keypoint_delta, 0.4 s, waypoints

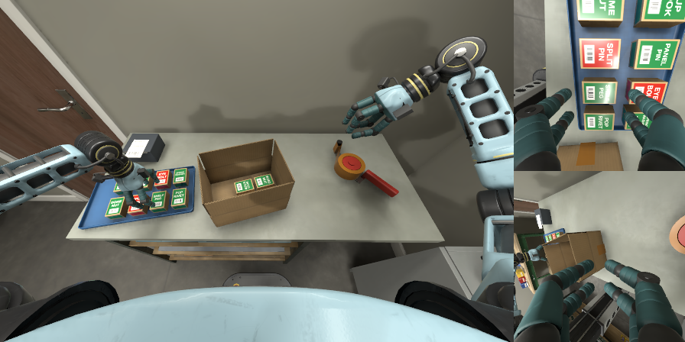R 273 334 384, -62 79 1, 79 62 -1, 14, tips 19 -15 131, 19 15 131, -19 15 131, -19 -15 131. L -367 521 274, 0 100 0, -17 0 99, 76, tips 19 47 131, 19 -46 131, -19 -46 131, -19 46 131. Base. Head 0 55. Camera 617, 0 82 57, 100 0 0

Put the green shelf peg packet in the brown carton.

R500500500496497500503503500t500500500i500500500m500500500r500500500 L504562502497500504499500494t500502500i500497500m500497500r500503500 B500500500
